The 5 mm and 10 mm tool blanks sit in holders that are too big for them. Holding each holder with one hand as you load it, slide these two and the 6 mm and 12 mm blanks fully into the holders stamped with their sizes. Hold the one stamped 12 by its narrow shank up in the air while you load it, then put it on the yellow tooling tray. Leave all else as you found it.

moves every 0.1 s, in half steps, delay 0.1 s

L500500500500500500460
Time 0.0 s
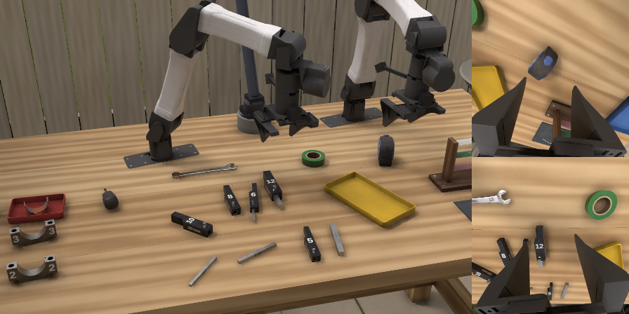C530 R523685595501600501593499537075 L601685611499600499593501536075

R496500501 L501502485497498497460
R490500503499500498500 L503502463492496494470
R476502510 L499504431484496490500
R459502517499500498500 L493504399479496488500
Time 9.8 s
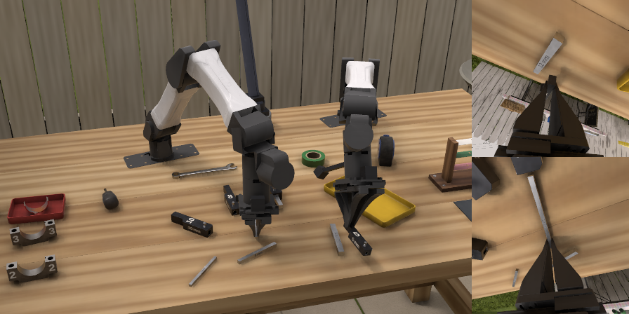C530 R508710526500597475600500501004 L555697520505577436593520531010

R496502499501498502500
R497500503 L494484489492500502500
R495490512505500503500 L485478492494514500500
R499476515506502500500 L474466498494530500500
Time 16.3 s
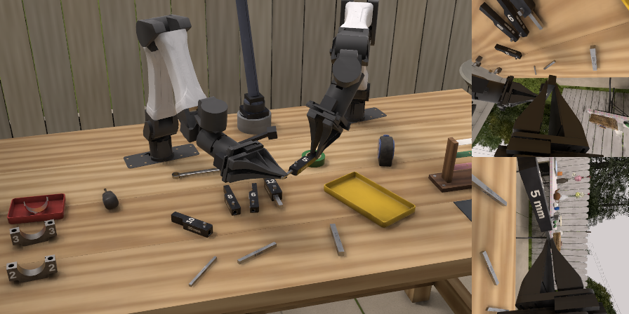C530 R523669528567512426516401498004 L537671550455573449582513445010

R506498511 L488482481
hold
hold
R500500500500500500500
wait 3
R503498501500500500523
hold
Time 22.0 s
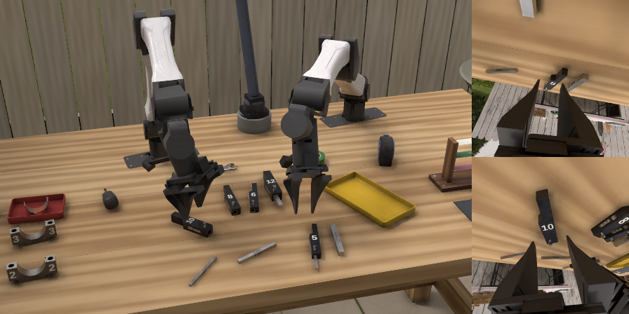C530 R472700536534591477554502584051 L528696537506577436599506516034

L440494595497474509500
L455496582498482507500
L469496560497490503500
L486494534497492503500
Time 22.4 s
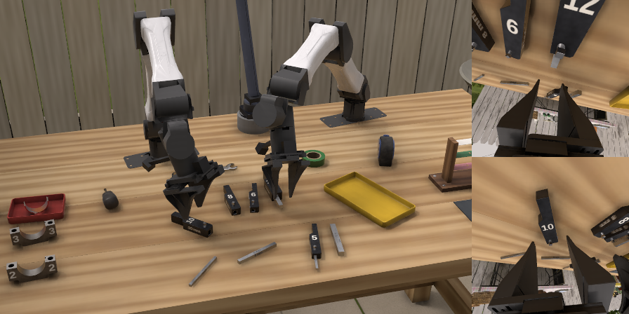C530 R472700536534591477554502584051 L520697551508578438597508523034

hold
hold
hold
R500506485494500500500 L494496487493498504500
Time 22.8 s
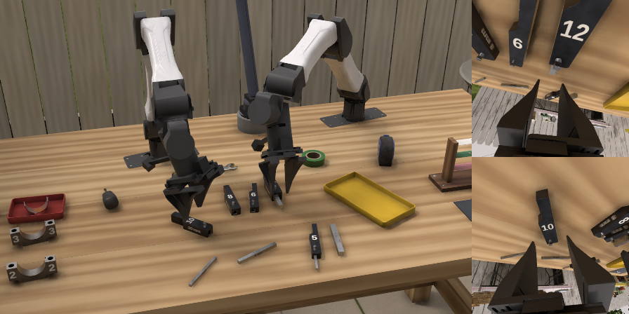C530 R472700536534591477554502584051 L519697555509578439597508525034

R499514477490504501500 L490502482490498507500
R499526477 L493516483492498507500
R499536484 L496526489495498504500
R499540492496502501500 L500530494497498503500
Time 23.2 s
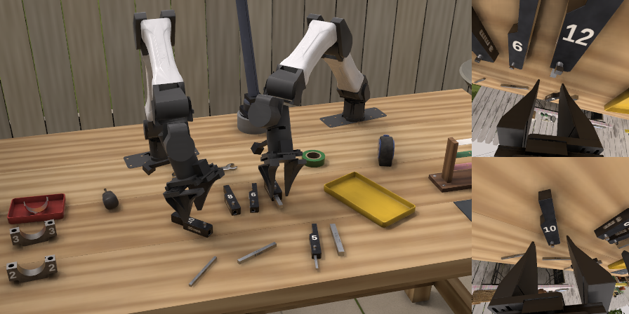C530 R472703535533591475554504584051 L518699554509578437596509525034

R499538498499502503500 L502532499500498500500
R498532501501502502500 L503528501
R496526501501502502500 L500518500
R498518501
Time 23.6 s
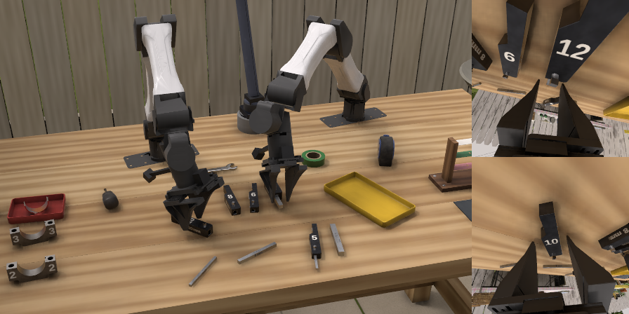C530 R472708535532591476554503584051 L519703555509578438596509525034

L499506496
hold
hold
R499502498500502500460 L499502496498498501466
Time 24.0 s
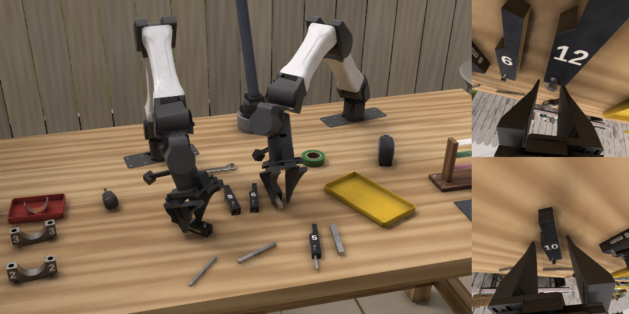C530 R472709536532591476554503584051 L519704555509578438596509525034

R499502498500502500460
R499502498500502500460
R499502498501502502476
L501502496
R499494503 L504500492499500498500
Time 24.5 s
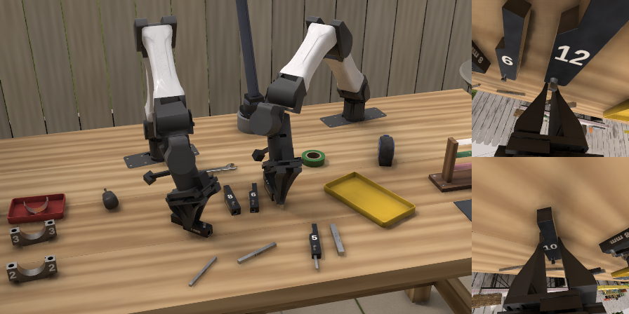C530 R472709536532591476554503584024 L519704555509578438596509525009

R496486508503502501500 L508500485500504494500
R495476510505502503500 L514504477502506493500
R495466510 L519510469506506492500
R497458505 L523514461
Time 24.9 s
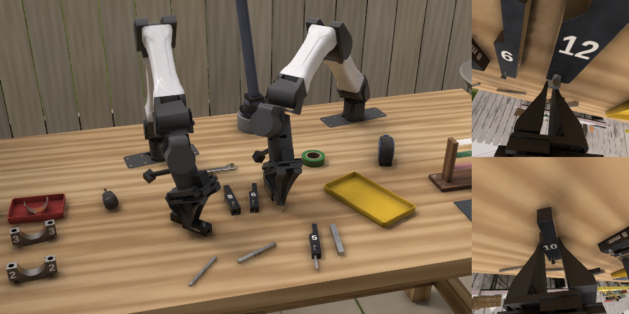C530 R471707536532592477554502584025 L520704551510577437597508525009

R499454503 L525516454506504494500
R500454500500500500500 L523514448504504494500
R503456497497500499500 L523512446503502495500
R504464494495500497500 L518510452501500496500
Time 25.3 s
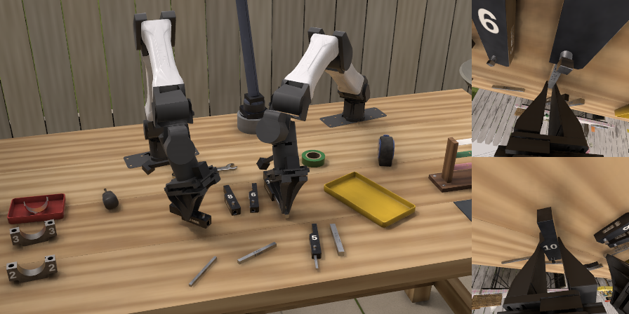C530 R471702536532592477554503584025 L522704543509577437597508524009

R504472494 L513508462499500498500
R504480494 L510508478
hold
hold
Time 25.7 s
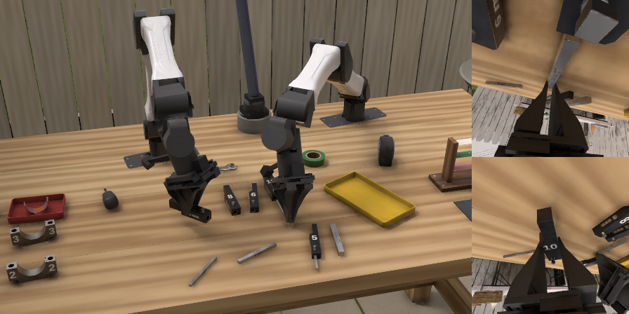C530 R472698535532592476554503584025 L524704537510576436596508525009

hold
R515490508501498496500 L507498508503498497500
R530488520506494492500 L510486505504494499500
R546484531508490487500 L501450479488488508500
R562482541512486484500 L487412447467482521500
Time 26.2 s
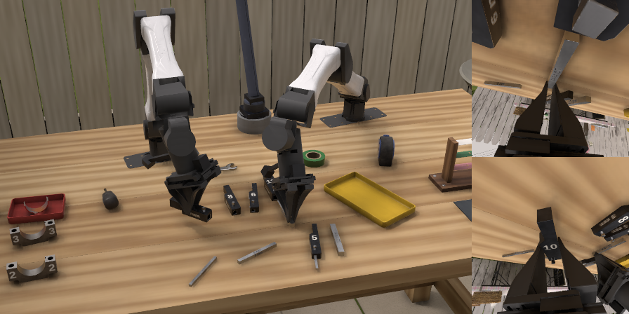C530 R472698536532592476553503585025 L524704537511577437596508525009

R572478548513482483500 L480394426446472534500
R580474552513480483500 L476382413429464546500
R583474555515478482500 L483392421421456555500
R584474557516478484500 L497410438417452562500
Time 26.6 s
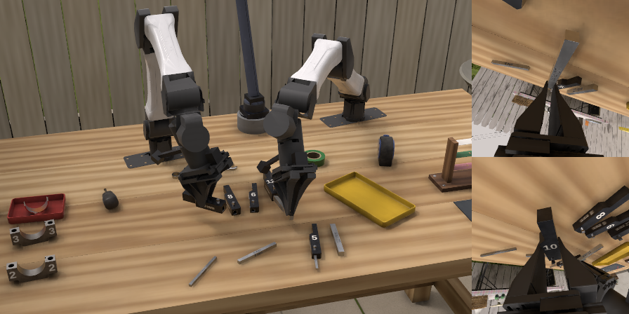C530 R481696542539591484545496589025 L523695532510568428593520531009

R582476558516478484500 L516422463419450568500
R579476556517478486500 L532422483416450573500
R575478551517480486500 L542412501413450576500
R571480544513480489500 L549404514413452581500
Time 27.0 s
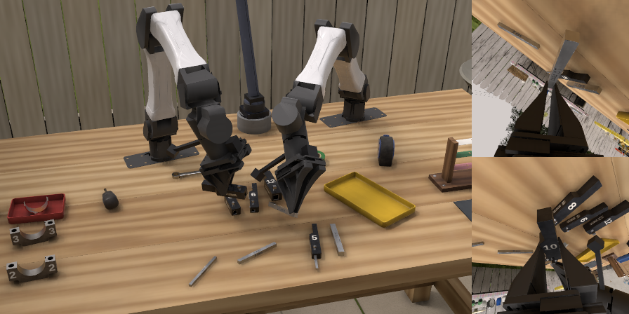C530 R493693549545589494534489593025 L526692531514549414578548540009

R560482535511484490500 L552394523411456583500
R545484528508488493500 L554388531412458585500
R530488520506494494500 L555392535415462582500
L556400537420466578500
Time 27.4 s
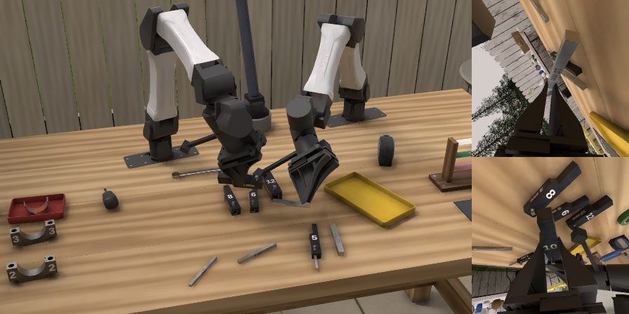C530 R502691554548588503523484596025 L535688538522525406548581533009

R511494509 L551422534435470565500
L540446531450476552500
L520464523465484536500
L503480516478490524500
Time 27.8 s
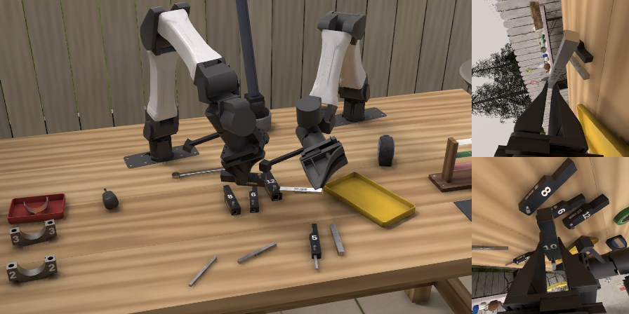C530 R503690555548588504523483596025 L541684544530510405525595518009

L490486509
L487486504
L490486501492498507500
L496486499492498507500
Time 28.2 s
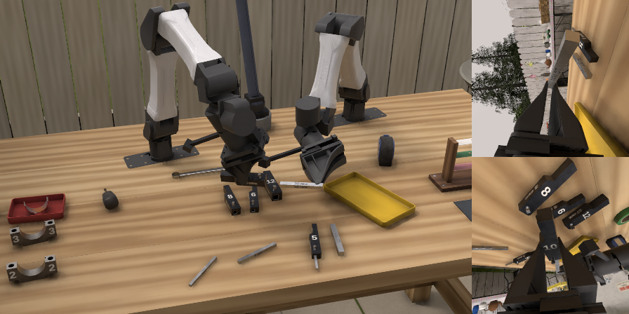C530 R503690555548588504523483596025 L540683546532506405518598512009

hold
hold
L494488502493494511500
L486492509494488513500
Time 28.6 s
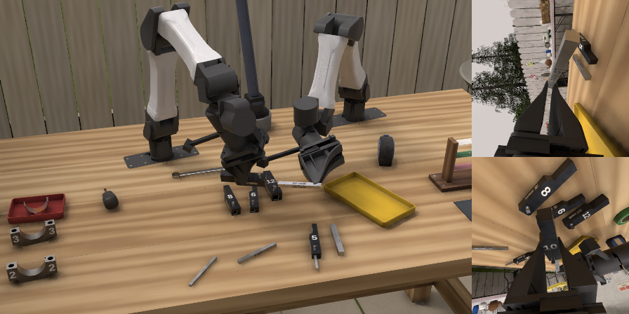C530 R503690555548588504523483596025 L540683546532506405518598512009

L476492512
L472496511493492511500
L475496508
R510494505503500495500 L476498504496498506500
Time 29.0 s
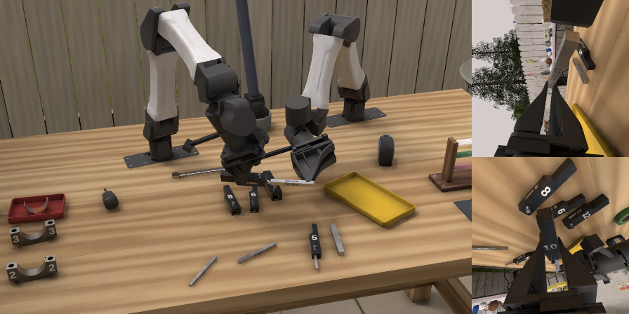C530 R503690555548588504523483596025 L535683548534505406514598511009

R517492501501500491500 L475494502496504508500
R524490496498498488500 L475494500498508507500
R526488496500498485500 L476492497498510507500
R525488498 L475488493496510508500
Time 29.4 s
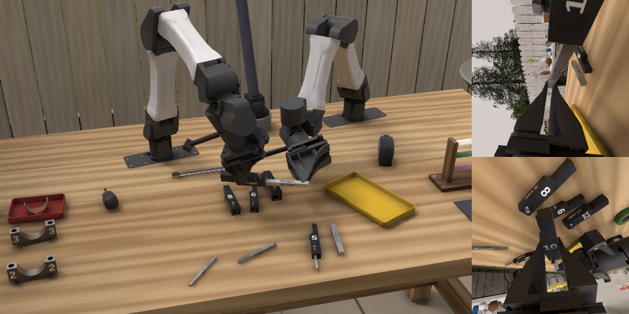C530 R503690555548588504522483596025 L533683548534505406513599510009

R525488500502498487500 L478482490494508508500
R524488503 L482478489494504513500
R525488505 L489482493492500515500
R521490508505498488500 L499490496493492519500
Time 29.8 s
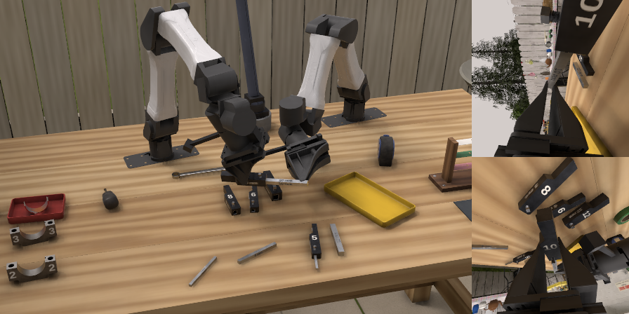C530 R504690554549587503522484596025 L532681547534505406512599510009

R521490506505498488500 L499498504496490520500
R520490504503498489500 L495506512497488518500
R516490505 L492506515499490515500
R516490503501498491500 L490506516
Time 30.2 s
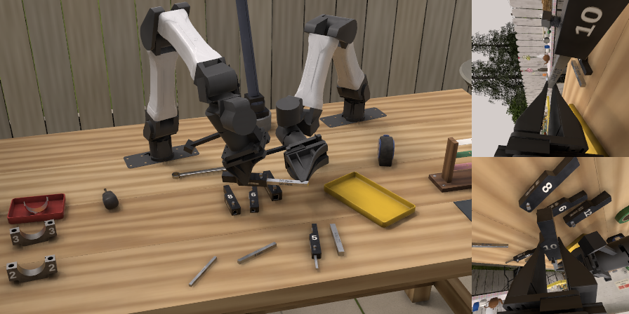C530 R504690554549587503522484596025 L532682548538507408507599510009

L489504510499496509500
hold
hold
L492500501
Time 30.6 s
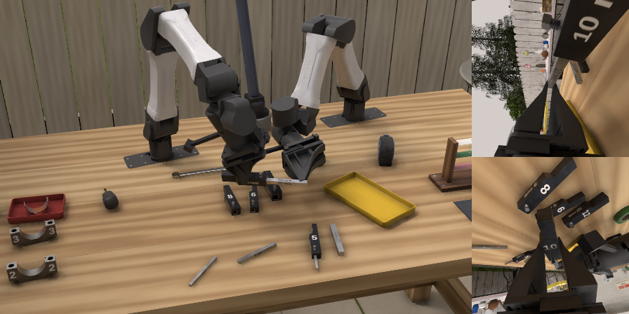C530 R504690555549587504522483596025 L532683549541508409504599511009

R518488496 L492498501499504504500
R527484491495498485500 L482494502499506504500
R537480484492496482500 L473492502501508504500
R539480483489496480500 L466496505503508503500
L464500505
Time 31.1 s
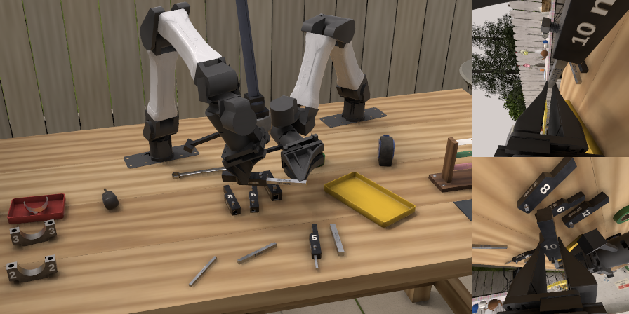C530 R504690555550587503522484596025 L530683550541509409504599511009

R535482485492496482500 L461504508
R531482486 L457508510503506503500
R527484485493496485500 L453510511
R523486486494498487500 L451510510501504504500
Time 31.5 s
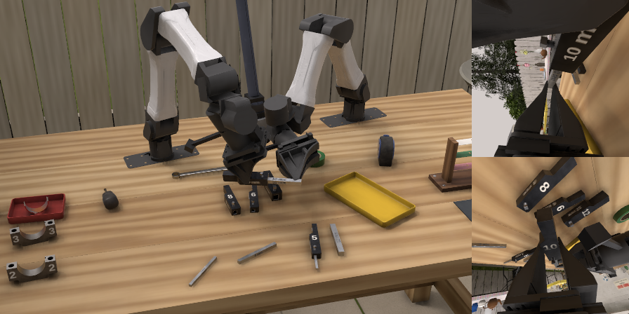C530 R504690555550587503522484596025 L527683551542509410505599512009

R522486489 L448510508501504504500
R522486489494498487500 L448510508
R522486491 L448506508
R522488491496498487500 L452504507499506504500
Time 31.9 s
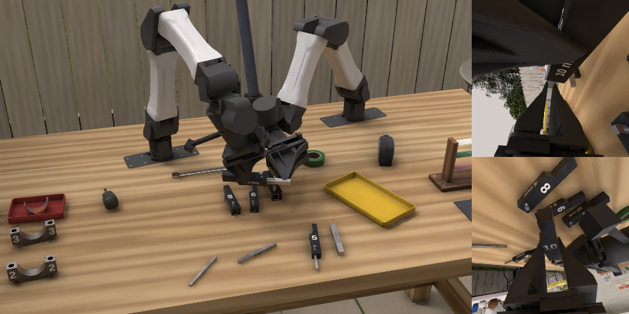C530 R504690555549587503522484596025 L521683552542510410504599512009

R517488494496498489500 L466502505499504503500
R513490496499498492500 L482500504
L488500502499504503500
R516490497
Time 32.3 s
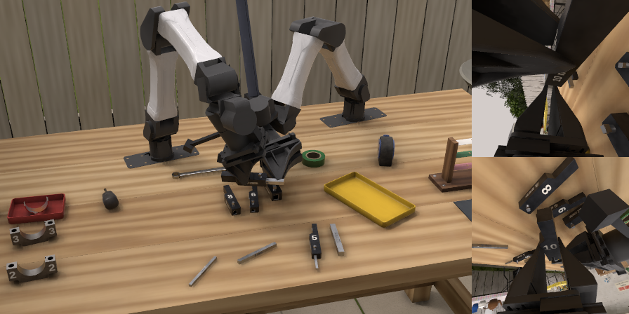C530 R503690555549587503522485596025 L519684553543509410504599512009

hold
R518490496
L487500500499504503523
hold
hold
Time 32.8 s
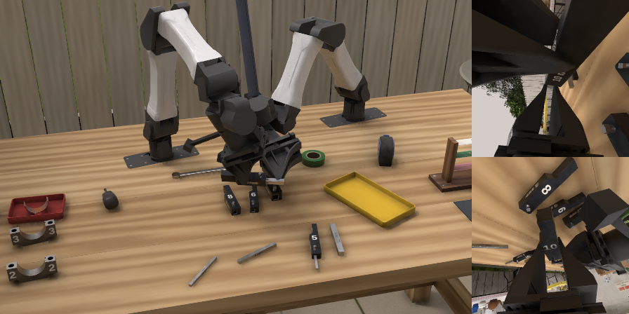C530 R504690554549587503522484596025 L518684553543509410504599512032

L493500498
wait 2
R510492499498500494500 L503504510501498497500
R507492496497500497500 L508510518508498491500
R502492487493500498500 L493524530520506477500
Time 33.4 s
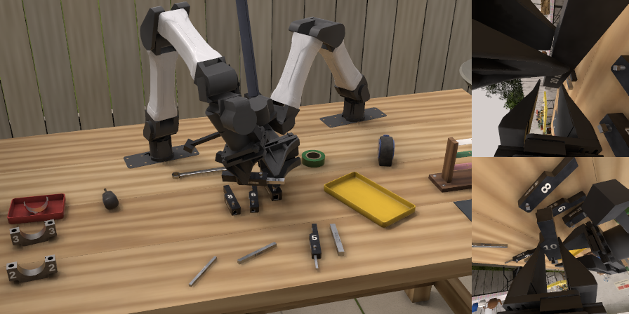C530 R504690554549587503522484596025 L518684553542510410504599512032

R494492475487502500500 L475534533533516460515
R476498457482508502500 L455548523549530442500
R456502443478514503500 L445562511563540427500
R429512430475522506500 L444564497569548421500
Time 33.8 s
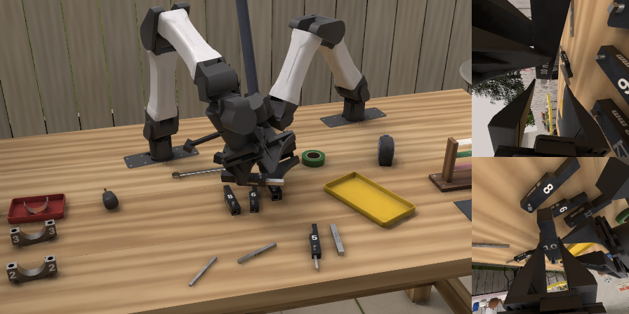C530 R502690553548588501523486596025 L515686557539513409515597520047

R412518421473526509500 L448562494572552418500
R402520416472530511500 L458564501576556417500
R402520412472532511500 L470568510576558417500
R409520412473530509500 L483570525578562416500
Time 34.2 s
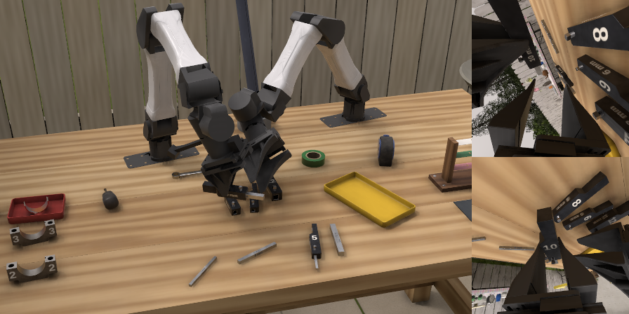C530 R488694544541590486539496592025 L505689552525529407552577538047

R419524419475528508500 L493570536579564418500
R441532433478520505500 L501568548580568422500
R461542450484514503500 L509564560579570426500
R479548469489506499500 L521558571578572431500
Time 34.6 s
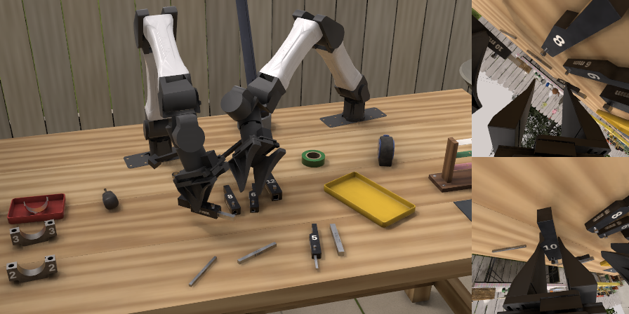C530 R476698536534591475551504586025 L501692552514546412579548538047

R491548480493502498500 L527550577578572435500
R498542488495500497500 L527536569568568444500
R501532491496498499500 L522524556557558456500
R503522491 L517516541543544469500
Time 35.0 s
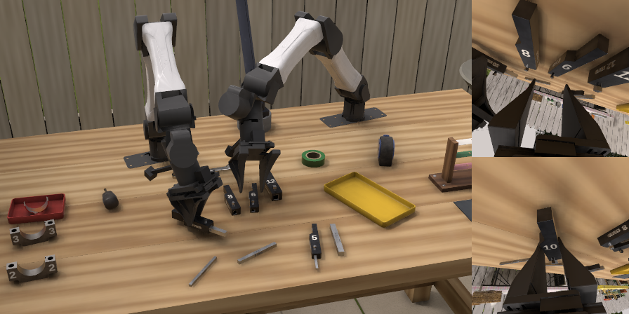C530 R472706535532591474554505584025 L502696557505567426597515521047

R503514491495498497500 L512510525527530481500
L508510518
hold
R503504489
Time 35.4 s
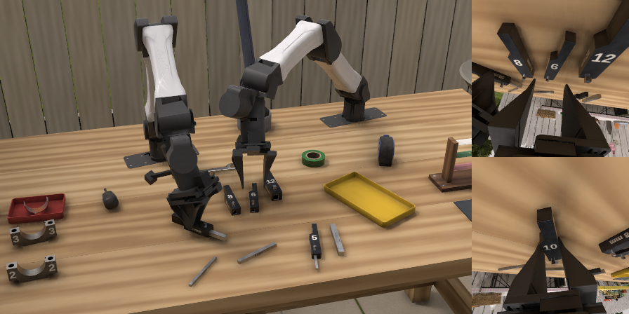C530 R472709536532591475554504584025 L503696560502577436600502506047

hold
R503504489494498500520
hold
R503502491496498499500
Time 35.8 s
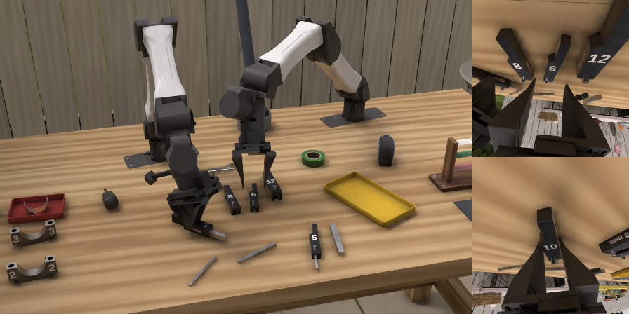C530 R472709535532591475554504584038 L503696561501578438600501504047

hold
hold
hold
R496494514507502502500
R492484528514508506500
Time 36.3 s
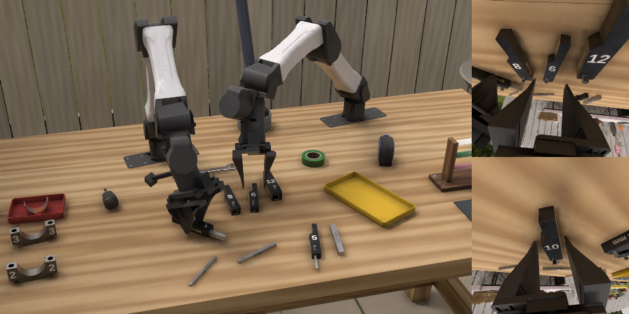C530 R472709535533591473554505584045 L503696561501578438600501504047

R487466531517520507500
R483448525520536508487
R483440499520558510500
R484438471520578510500
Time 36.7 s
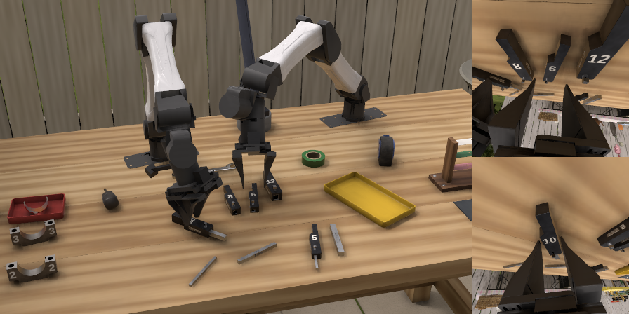C530 R471703535528593475562502578032 L503696561501578438600501504047

R489448445518594511500
R491460432516606510500
R496470422511612509500
R500478416507614508500
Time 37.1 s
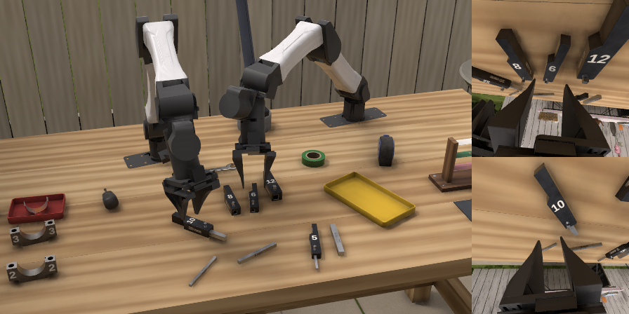C530 R472695523514594469588502547032 L503696561501578438600501504047

R503488413502614506500
R504498415499616504500
R503512413495614504500
R501524413490612503500
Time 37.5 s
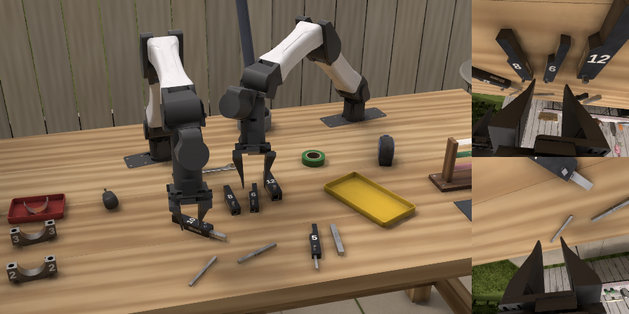C530 R474693506497593464600502499032 L503696561501578438600501504047

R503534417488600502500
R501538424487584500500
R499538439490562501500
R499534458494542500500
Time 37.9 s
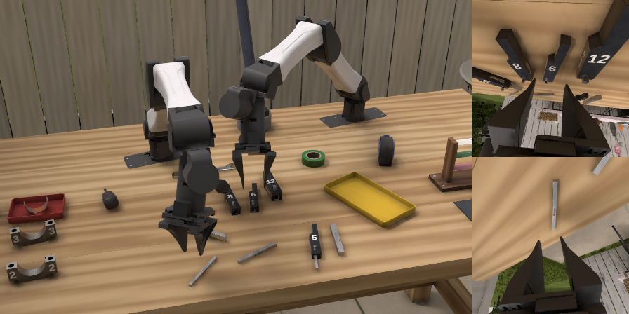C530 R475697494484591462593500462032 L503696561501578438600501504047

R497524478
hold
R496508501501508502500
R497504503
